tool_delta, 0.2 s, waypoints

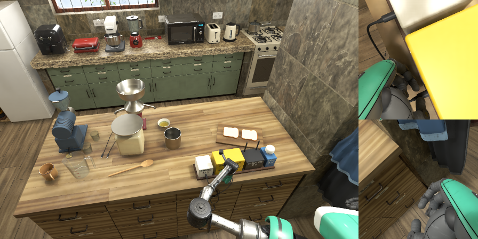R 830 1045 503, -75 62 24, 60 47 65, 10, tips 17 29 106, 17 65 108, 7 44 74, -10 40 66, -21 39 59. L 302 1126 741, 61 68 42, 69 -71 14, 6, tips 19 -32 106, 18 -60 108, 7 -45 63, -10 -43 56, -22 -42 51. Base. Camera 1170, -1 67 74, 100 1 0

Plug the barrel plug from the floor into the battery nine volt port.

R500500500t500500500i500500500m500500500r500500500l500500500 L490507468501496494505t498503500i499495499m500501506r500502506l501502505 B500500500
